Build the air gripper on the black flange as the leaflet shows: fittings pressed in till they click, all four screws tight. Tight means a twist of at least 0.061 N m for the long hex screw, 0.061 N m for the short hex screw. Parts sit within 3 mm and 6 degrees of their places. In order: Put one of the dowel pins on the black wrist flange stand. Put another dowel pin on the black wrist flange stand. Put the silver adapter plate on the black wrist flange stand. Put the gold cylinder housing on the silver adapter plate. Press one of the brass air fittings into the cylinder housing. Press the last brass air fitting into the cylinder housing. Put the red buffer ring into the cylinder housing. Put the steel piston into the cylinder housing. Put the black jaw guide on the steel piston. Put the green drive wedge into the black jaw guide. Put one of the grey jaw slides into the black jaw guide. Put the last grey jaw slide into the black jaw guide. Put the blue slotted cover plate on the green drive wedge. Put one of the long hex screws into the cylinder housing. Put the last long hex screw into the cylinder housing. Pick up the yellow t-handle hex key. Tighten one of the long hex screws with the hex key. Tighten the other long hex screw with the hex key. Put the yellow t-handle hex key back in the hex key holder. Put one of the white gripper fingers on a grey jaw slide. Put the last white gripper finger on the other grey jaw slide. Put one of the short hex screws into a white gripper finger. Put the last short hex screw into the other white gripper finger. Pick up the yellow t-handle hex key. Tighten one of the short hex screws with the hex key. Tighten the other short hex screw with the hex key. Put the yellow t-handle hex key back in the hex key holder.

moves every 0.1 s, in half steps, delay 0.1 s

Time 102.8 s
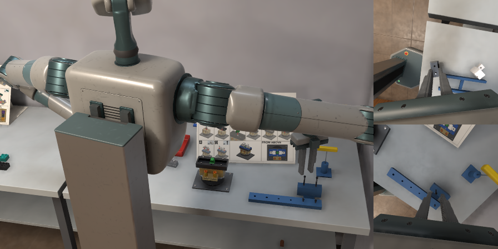C532 R601768591500600500596500529028e617669512 L403781613500600500494500600017e333672637

L599426532500512500500e581486569
L626454538502512501500e624506588
L642472533500512500500e649516589
L651478522500512500500e661520584
L653476509500512500500e668518574
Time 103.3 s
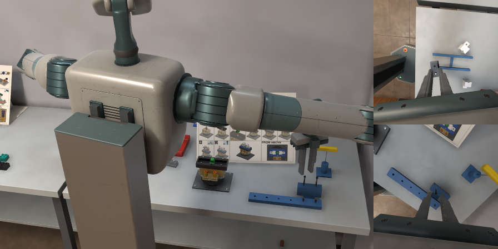C532 R601768591500600500596500529028e617669512 L429771619500600499503501600017e355672652

L652472498501512498500e668516561
L653470493501510498500e671508551
L653470493501510498500
L654470492501512498500
R498498499 L653470493501512498500
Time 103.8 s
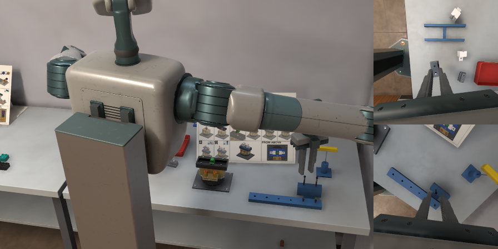C532 R601768591500600500596500529028e617669512 L457766619500600500509500600017e388674662

L651470492501512498500
L651470492500510497500
L651468492500510497500e647482494
L651468492500512497500
L651468492500512500500
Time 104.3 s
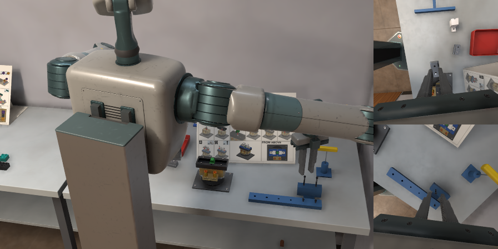C532 R602768590500600500596500529028e617669512 L487761618500600500517500599017e418672662

L644474492500512500500
L615488494
L578506495
L538512497
L514510498
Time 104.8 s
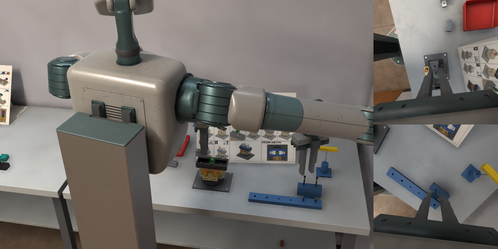C532 R602768590500600501596500529028e617669512 L509759617499600500522500597017e437672658

hold
hold
hold
hold
L498510499512502497500
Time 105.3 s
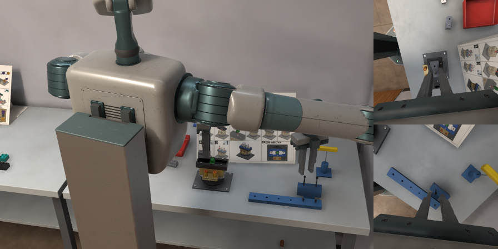C532 R602768591500600501596500529028e617669512 L510760617500600500522500598017e438672657

L497522498522504495500
L498526496
L497522498512502497500
L498514499
L497508498
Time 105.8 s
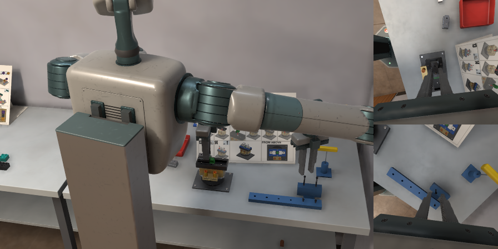C532 R602768590500600501596500529028e617669512 L510764616502600510524490597017e441674656

hold
L497500495
L497500495498500499500
L497502495494500501500
L497502498490500503500
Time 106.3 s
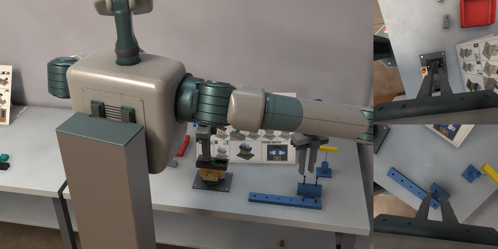C532 R602768591500600501596500529028e617669512 L510765616502600509524491597017e440675656

L497504500488500503500
hold
L497500500494500501500
L498496499497500500500
hold
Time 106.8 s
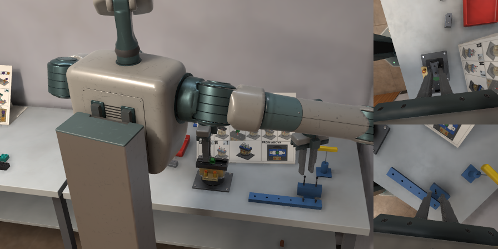C532 R602768591500600501596500529028e617669512 L510766616501600503524497597017e439676656

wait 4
L496498499
hold
hold
L496496499
L496498499497500500500
L496502502494500501500
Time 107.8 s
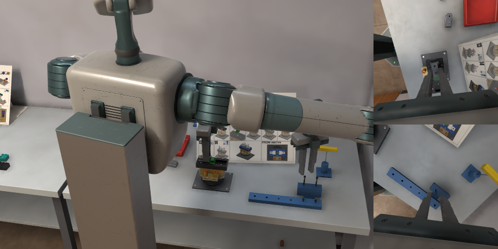C532 R602768590500600501596500529028e617669512 L510766616501600503524497597017e439676656

L496506502
L496510502496500502500
L496508499497500500515
L497506498500500500511
hold
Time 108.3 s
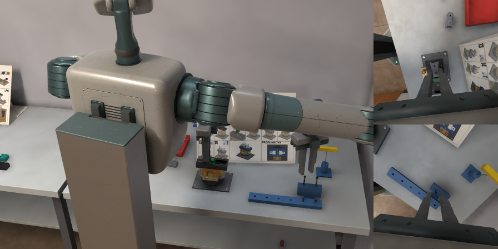C532 R602768590500600501596500529028e617669512 L510768617500600500524500597030e438677656

hold
L497490500500500500500
L497472500e503478505
L483458512500502500500
L458456531500506500500
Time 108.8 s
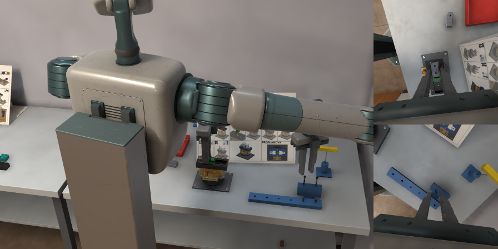C532 R602768590500600501596500529028e617669512 L510766617500600500524500597028e438675657

L431468552500508500500
L409486571500510500500
L397502582500510500514
L392510585500512500500e381482525
L393522584500512500500e384488518
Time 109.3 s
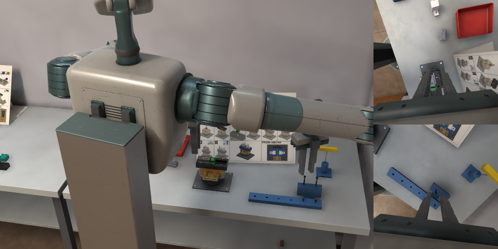C532 R601768591500600501596500529028e617669512 L495762629500600500530500596042e419670663

L397538582500512500500e392492511
L410562569500512500500e412512502
L428586555500510500500
L452594536500510500500
L472582519500508500500
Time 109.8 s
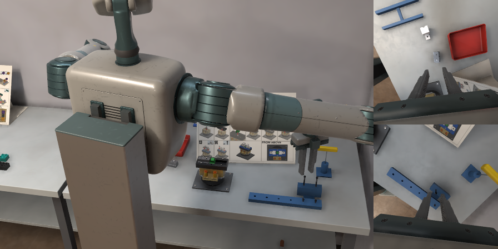C532 R601768590500600501596500529028e617669512 L478773643500600500537500593042e402672663

L487558507
L493532502
hold
hold
hold
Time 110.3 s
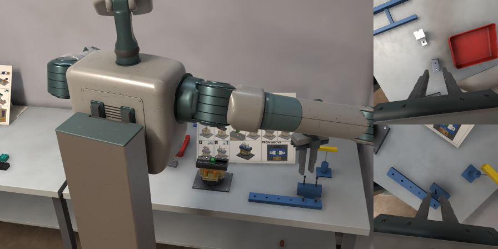C532 R602768590500600501596500529028e617669512 L476783645500600500540500592042e401677662

hold
L498498499
L498502499500502500500
L498508499
L497520500500504500500
L497534500500504500500
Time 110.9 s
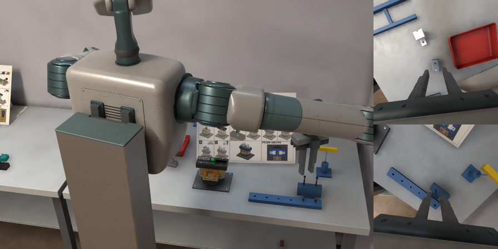C532 R602768590500600501596500529028e617669512 L476784645500600500541500591042e402677662

L497540500
L497536500
L496524499
L497512500
L497506498
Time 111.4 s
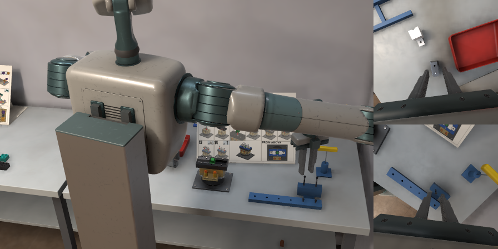C532 R602768591500600501596500529028e617669512 L475790645500600500542501591042e403681661

hold
L497500498500500500460
L498498499500500500460
L498498499500500500463
hold
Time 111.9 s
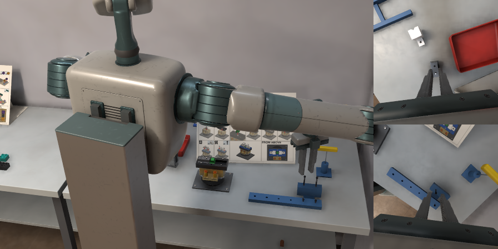C532 R602768590500600501596500529028e617669512 L476791645500600499542501591017e403682660

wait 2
L498494499501502498500
L498484499501508498500
L498456499501534498500
L498426499500566500500e507432521
L505398494500596500500e516408525
L514384488499614502500e526394525
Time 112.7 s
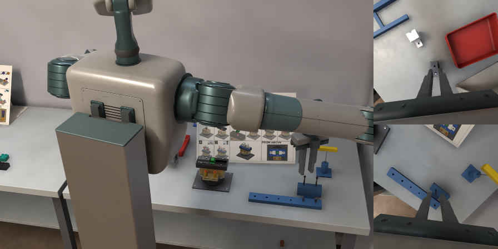C532 R602768591500600500596500529028e617669512 L476782645501600500566500575017e403674663

L530384475499624502500e544402519
L544390466500628500500e561406513
L562406454500628500500
L575422447500628500500
L587440439500628500500
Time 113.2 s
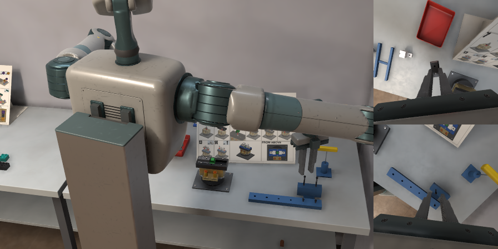C532 R602768590500600500596500529028e617669512 L484763640500600500600500508017e414656666

L593452433500628500500
L596462430500628500500e618466476
L599466430500628500500e622472469
L599470430500628497500e618474463
L599474430500628497500
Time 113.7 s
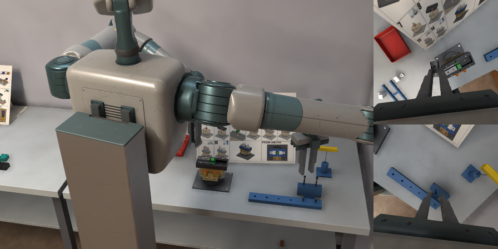C532 R602768591500600501596500529028e617668512 L503755627499600500570501429017e438649661

L595492432500630497500
L585514437498626499500
L560534453500608500500
L534542473501584498500
L511534489501554498500
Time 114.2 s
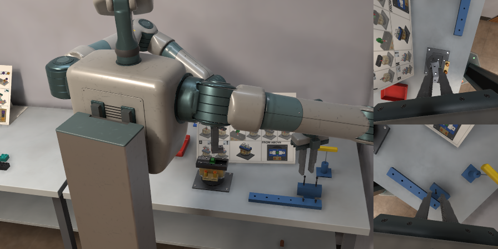C532 R602768590500600501596500529028e617669512 L520756615499600500495500400017e455651653

hold
hold
hold
hold
hold
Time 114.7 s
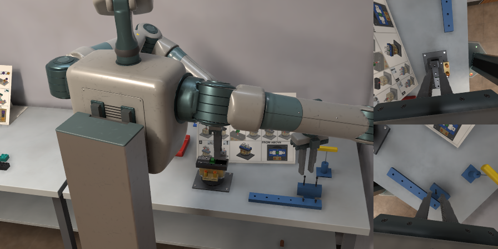C532 R601768591500600501596500529028e617669512 L521760614500600500477500403017e456653652

L498510499489500501500
L497522498479502504500
L497528498479502504500
L496524499
L497514498e502516497
